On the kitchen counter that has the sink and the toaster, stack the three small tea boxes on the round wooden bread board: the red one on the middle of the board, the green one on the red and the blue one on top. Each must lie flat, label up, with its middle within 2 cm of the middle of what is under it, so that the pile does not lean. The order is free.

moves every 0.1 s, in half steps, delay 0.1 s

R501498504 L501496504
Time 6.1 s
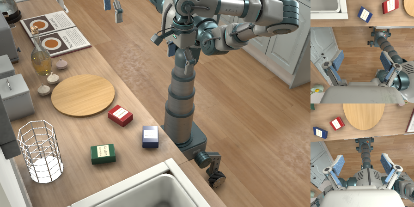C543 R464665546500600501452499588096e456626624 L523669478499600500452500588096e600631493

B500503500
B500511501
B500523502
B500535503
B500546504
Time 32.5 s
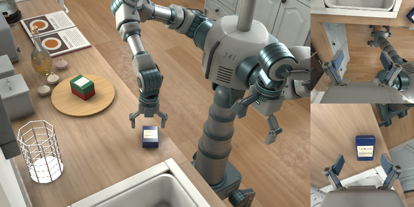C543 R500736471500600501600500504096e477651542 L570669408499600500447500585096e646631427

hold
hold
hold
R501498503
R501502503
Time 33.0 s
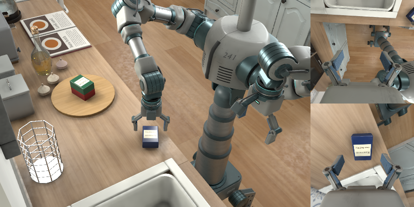C543 R502738470500600500600500502096e478652541 L569669408499600500447500585096e646631427

R500518506
R501536511
R500546513
R501544511
R500534506
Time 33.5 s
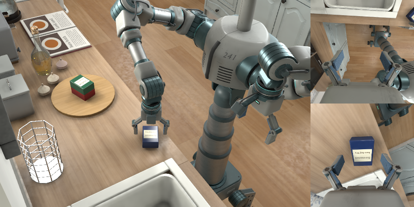C543 R502745471500600500600500502096e477655540 L570669408499600500447500585096e646631427

R501522504
R501510503
hold
hold
R501496504500500500461
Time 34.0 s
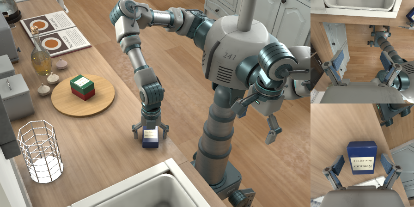C543 R502751472500600500600500502096e476658538 L570669408499600500447500585096e646631427

hold
hold
hold
hold
hold
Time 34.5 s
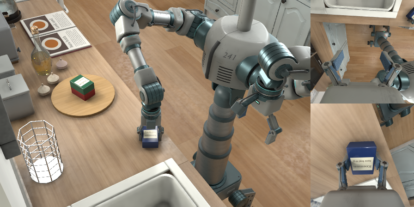C543 R502750472500600500600500502059e476658538 L570669408499600500447500585096e646631427

R499496502
R499486502
R501472503500498500500
R498458508500494500500
R489450513500490500500
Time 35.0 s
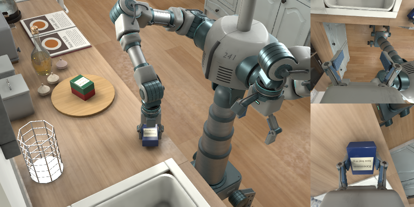C543 R502747472500600500600500504059e476657539 L569669408499600500447500585096e646631427

R476444522500486500500
R464444533500484500500
R451446543500480500500e486482558
R439450552500474500500e483488566
R428462563500472500500e478500575
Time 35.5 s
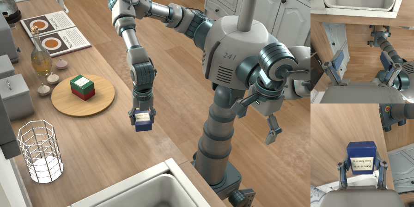C543 R492733479500600500598500519059e474652551 L570669408499600500447500585096e646632427

R419474571502472501500e477510581
R413482575502472501500e479516579
R414482573500474500500e484516579
R414482573500474500500e489516574
R414482573501472503500
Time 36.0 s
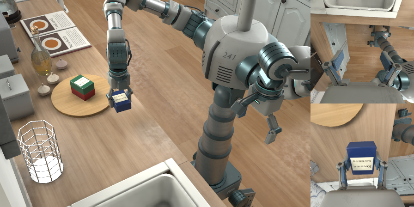C543 R470727498501600499590499544059e468653574 L569669408499600500447500585096e646632427

R414484573501472503500
R414484573502472501500
R414484573502472501500
R414484572501472503500e503516545
R423492566499476502500e503514537
